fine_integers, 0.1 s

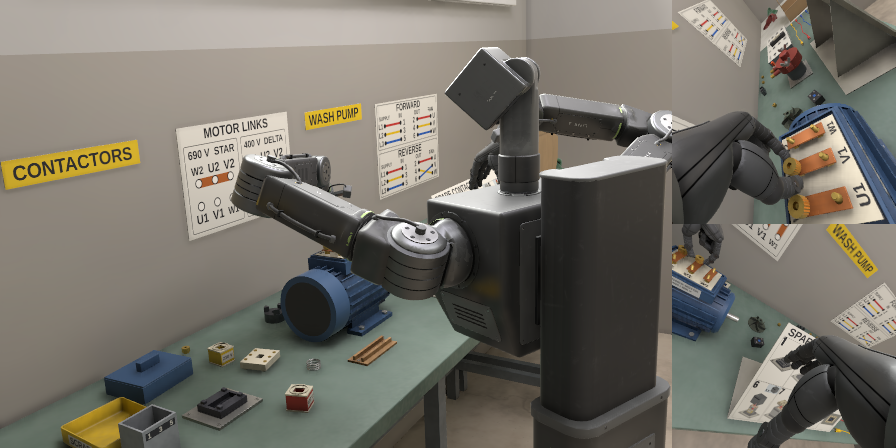R 382 -265 302, 0 0 -100, 100 0 0, 81, tips 13 -10 103, 18 89 104, 3 90 105, -11 90 102, -24 88 86. L 594 21 200, 0 2 -100, -64 77 1, 11, tips 13 -23 104, 13 -56 105, 6 -37 53, -8 -34 48, -19 -34 44. Base. Camera -687 822 599, 82 -52 -23, -55 -84 -7
38181,-26532,30223,-22207,-22203,30,8060,1256,-1035,10329,1774,8899,10427,331,8962,10528,-1054,8991,10218,-2367,8785,8576,59399,2100,20032,-10633,29500,219,1146,1323,-2287,10419,1286,-5640,10545,572,-3748,5275,-837,-3398,4801,-1855,-3386,4371,0,0,0

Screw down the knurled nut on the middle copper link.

38184,-26584,30191,-22214,-22209,39,8060,1252,-1034,10329,1776,8898,10428,329,8962,10529,-1056,8989,10218,-2367,8784,8577,59308,1946,20093,-18587,25308,-53,1237,1329,-2165,10420,1287,-5676,10546,572,-3637,5946,-837,-3347,5108,-1756,-3287,4669,-6,-4,2
